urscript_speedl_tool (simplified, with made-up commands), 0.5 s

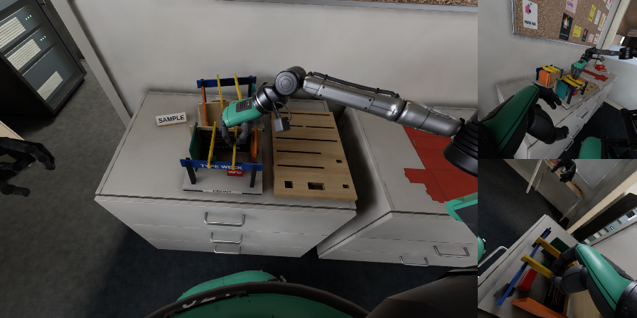R -1 449 378, -5 100 4, -100 -5 5, 2, tips 15 37 124, 24 55 125, 7 55 125, -10 43 56, -22 41 51. L -395 370 210, 73 64 -25, -45 17 -88, 45, tips 15 -17 125, 24 -77 125, 6 -77 126, -10 -41 66, -21 -39 60. Base. Head -14 50. Camera 1319, 2 82 58, 100 -2 0

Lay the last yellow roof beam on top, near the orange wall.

right: speedl(in_tool([0.000, -0.002, 0.001, 0.00, 0.00, 0.00]), a=5)
right: rq_move(186)
right: set_thumb([-0.001, -0.034, 0.001])
right: set_index([0.000, 0.032, 0.000])
right: set_middle([0.001, 0.031, 0.001])
right: set_ring([0.002, -0.005, 0.006])
right: set_little([0.001, -0.005, 0.004])
left: speedl(in_tool([0.000, 0.000, 0.000, 0.00, 0.00, 0.00]), a=5)
left: rq_move(136)
left: set_thumb([0.000, 0.000, 0.000])
left: set_index([0.000, 0.000, 0.000])
left: set_middle([0.000, 0.000, 0.000])
left: set_ring([0.000, 0.000, 0.000])
left: set_little([0.000, 0.000, 0.000])
set_base([0.000, 0.000, 0.000])
set_head([0.00, 0.00])
